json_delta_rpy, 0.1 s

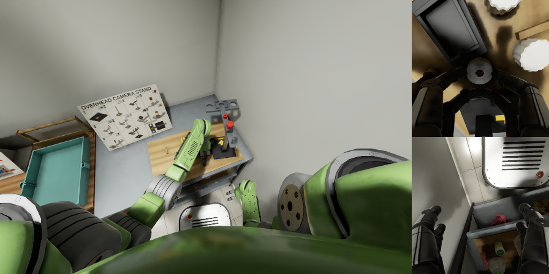R 216 -249 647, 0 0 -100, 0 100 0, 126, tips 18 -74 147, 18 74 147, -18 74 147, -18 -74 147. L 463 -57 886, -1 -8 -100, 99 -15 0, 35, tips 18 24 146, 18 -27 146, -18 -5 140, -18 5 140. Base. Head -7 59. Camera 100 -10 1658, 51 -7 -85, -13 -99 0

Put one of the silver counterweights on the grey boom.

{"left": {"position": {"x": 0.7, "y": -0.4, "z": 12.8}, "grip": 0.16}}
